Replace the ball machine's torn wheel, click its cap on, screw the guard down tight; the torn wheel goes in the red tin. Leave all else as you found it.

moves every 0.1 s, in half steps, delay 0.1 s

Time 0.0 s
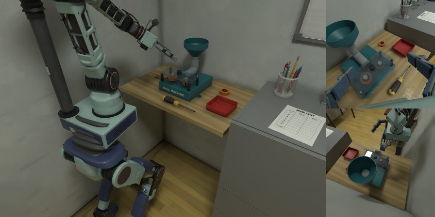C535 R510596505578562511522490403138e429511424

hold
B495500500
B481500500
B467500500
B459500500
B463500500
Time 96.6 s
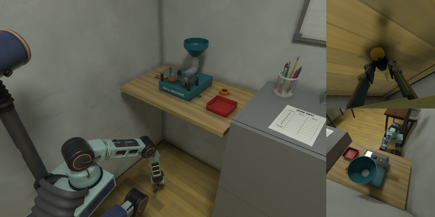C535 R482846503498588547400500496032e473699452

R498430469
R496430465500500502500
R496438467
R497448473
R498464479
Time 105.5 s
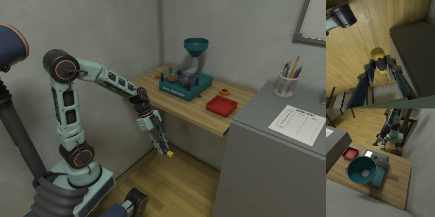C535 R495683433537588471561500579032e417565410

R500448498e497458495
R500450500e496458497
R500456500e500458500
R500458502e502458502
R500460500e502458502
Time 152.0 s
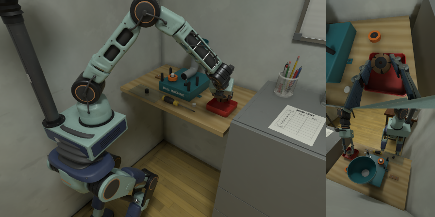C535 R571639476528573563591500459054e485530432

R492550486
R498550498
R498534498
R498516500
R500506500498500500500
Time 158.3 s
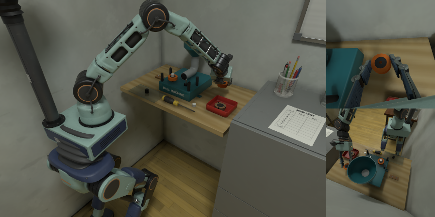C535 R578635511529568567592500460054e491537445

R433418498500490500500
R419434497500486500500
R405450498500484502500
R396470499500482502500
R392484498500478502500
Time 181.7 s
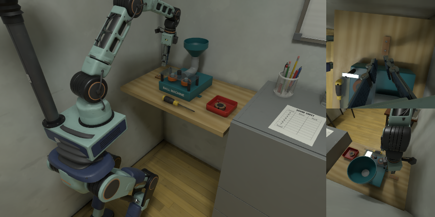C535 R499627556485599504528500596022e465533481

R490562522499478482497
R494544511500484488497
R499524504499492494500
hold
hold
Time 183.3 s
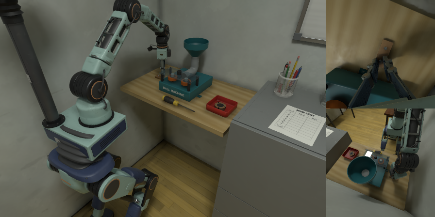C535 R496649562500600500510500600016e462540491

hold
R500500500500500500500
R500500500
hold
R500496500
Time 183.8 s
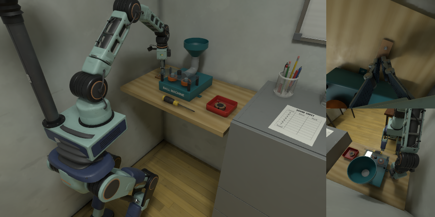C535 R496649562500600500510500600008e462540491

R500494500
hold
hold
hold
R500490500
R500482500
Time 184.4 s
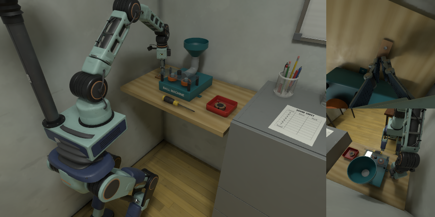C535 R496648562500600500510500600008e462539490

R500474500
R500470498
R501460486
R499448471500502500500
R499428453500504500500e489452449
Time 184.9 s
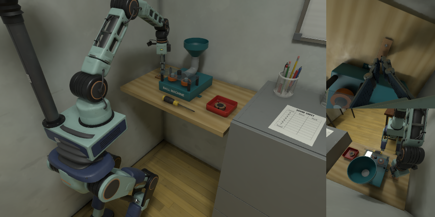C535 R496639560500600500510500600008e460536488

R501410443500504500500
R505402432500506502500
R509408428500508502500
R527424422498510502500
R544442415498514502500
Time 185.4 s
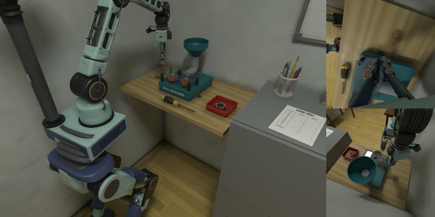C535 R498615543500600501515499599008e455522471

R564464410498516502500
R576484410498518500500
R583496414498520500500
R586502421498520500500
R595510437498520500500
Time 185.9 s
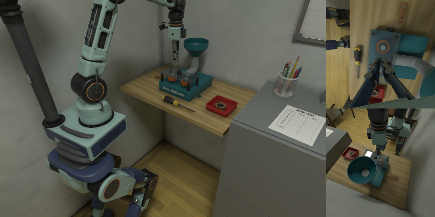C535 R517609519500600501531499595008e455517460

R602518456500522500500
R597526480500520500500
R582526497498518500500
R554528504498514498500
R532528504500510498500
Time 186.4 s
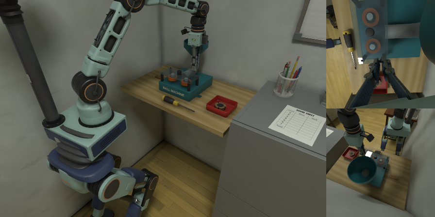C535 R541614512499600500548501588008e469525463

R512516502
hold
hold
hold
hold
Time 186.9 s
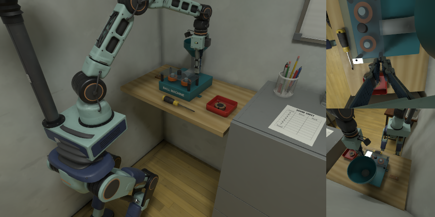C535 R543617512500600500551500586008e472528465

R500504500
R502510500
R502512500
R500512500
R500510500
R500508500
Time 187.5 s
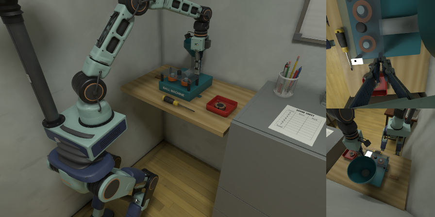C535 R544619512500600500550500586008e472528465

R500508500
R500508500
R500510500
R500508500
hold
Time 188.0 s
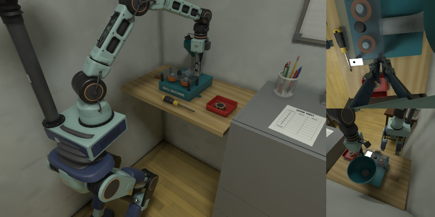C535 R544622512500600500550500586008e473529465

R500500500500500500497
hold
hold
hold
hold
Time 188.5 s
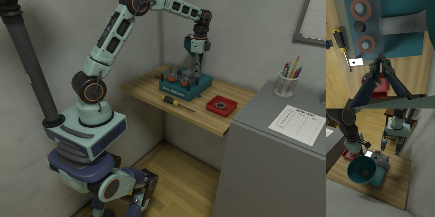C535 R544622512500600500550500586007e473529465

R498500500500500500510
hold
R500500500
hold
hold
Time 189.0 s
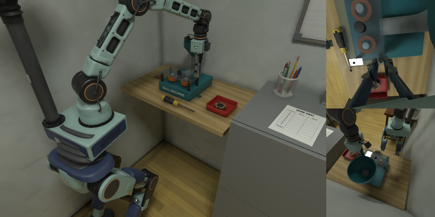C535 R544622512500600500550500586018e473529465

hold
R500484500
R496470501
R473470501500496500500
R445478502500490500500
R415478510500486500500
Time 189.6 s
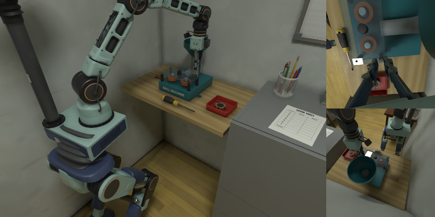C535 R541618512500600500550500587018e471527464

R396476523500484500500
R392480543500482500500
R397488560498480502500e460482497
R404494576498482502500
R411500585500484502500
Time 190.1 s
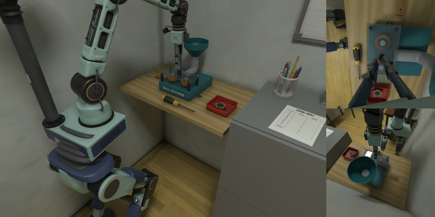C535 R515612521501600500535499594018e456518461

R418506588502484502500
R424516592500482500500
R436534594500480500500
R450554594502480500503
R469574590502482502500
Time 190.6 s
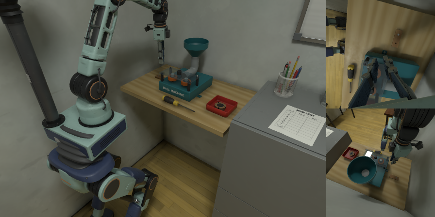C535 R493616545501600499519500598018e453521471

R484586583502482500500
R495584570502484500500
R497574560502486500500
R500556541502490500500
R500540520502492498500
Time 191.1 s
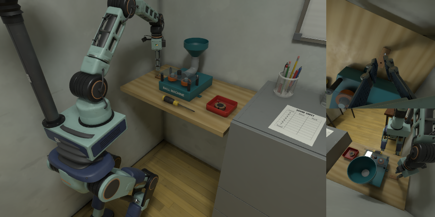C535 R488637566500600499504501600021e458536490

R503520507
hold
hold
hold
R500516498500500500496
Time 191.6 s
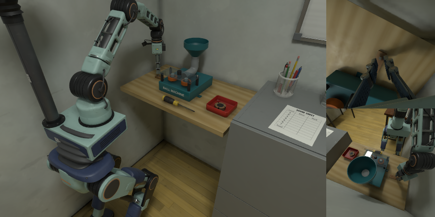C535 R488642568500600500500500600021e459539492

R501532496500500502500
R502532498
R502522498
hold
R500504500
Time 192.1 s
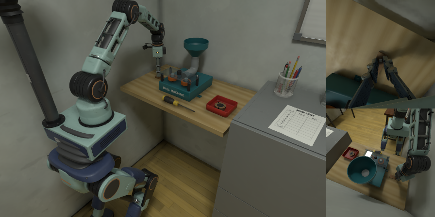C535 R489648568499600500500500600017e460541494

hold
R500500500500500500490
hold
hold
hold
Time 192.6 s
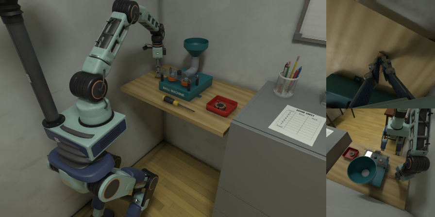C535 R489648568499600500500500600008e460542494

hold
hold
R500498500
R500496500
R500494500
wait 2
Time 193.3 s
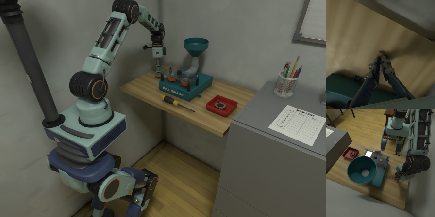C535 R489648568500600500500500600008e460541493

hold
R500492500
R500482500
R500474500
R498472498
R501466484
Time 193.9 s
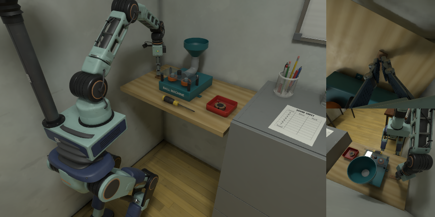C535 R489644568500600500500500600008e459540493

R504460466500502500500
R510448447e497454449
R511438431500504500500
R513434419500508500500
R512436415500510500500
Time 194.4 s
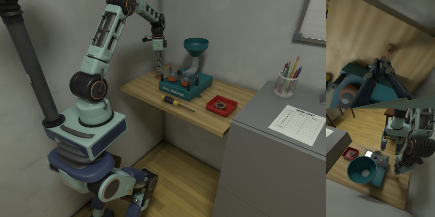C535 R490632557500600501502499600008e457530482

R512442413498512500500
R513448411498514502500
R511462421498514502500
R511474431498512502500
R507492450498508500500
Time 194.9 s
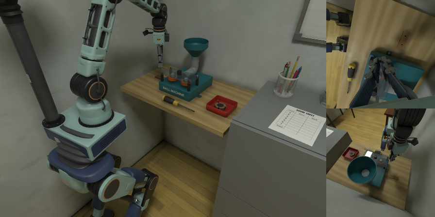C535 R494617534500600501513499599008e450517463

R506508471498506500500
R502510488
hold
hold
hold
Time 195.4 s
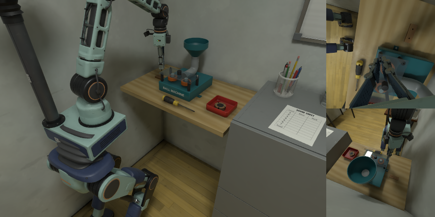C535 R495617527500600500518500598008e448515459

R500502500
R500508500
R502512498498500500500
R502512498
R502510500
R500510500
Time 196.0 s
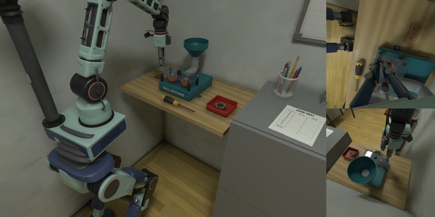C535 R495619527500600499518501598008e449515460

R500510500
R500508500
R500508500
R500508500
R500508500
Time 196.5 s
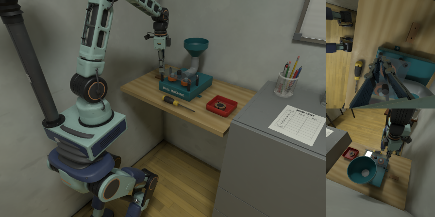C535 R495622527500600499518501598008e450516461

hold
hold
R500502500500500502510
hold
R500502500
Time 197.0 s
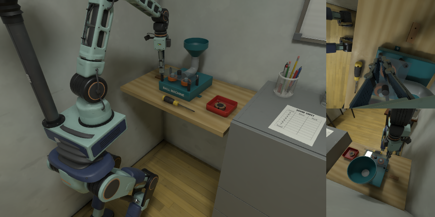C535 R495622527500600499518501598010e450516461

hold
hold
hold
R500484500
R500470500500498500500
R500472500499482506500
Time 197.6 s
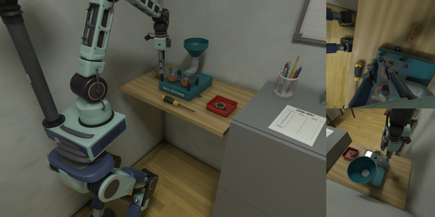C535 R495622527500600499518501598018e450516461

R500484498500462512500
R500490492499442518500
R499490482496426522503
R500496465494418521500
R501504451495416517509
